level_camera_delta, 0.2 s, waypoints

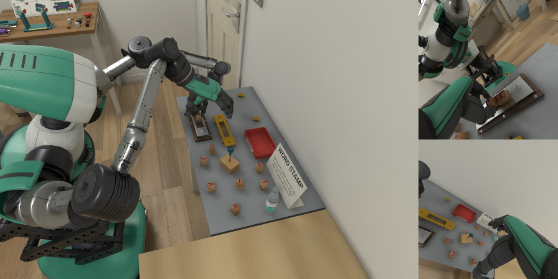R -11 489 586, 0 100 0, 100 0 10, 96, tips 15 -12 123, 21 106 124, 4 106 125, -13 107 122, -28 104 102. L -56 713 830, 2 99 -16, 97 2 24, 7, tips 15 -30 124, 15 -60 126, 7 -45 63, -10 -43 56, -22 -42 50. Camera 765, -1 72 69, 100 1 0

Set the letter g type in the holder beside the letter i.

R500500500 L500506500500500500493t501486495i502515495m500500500r500500500l500500500
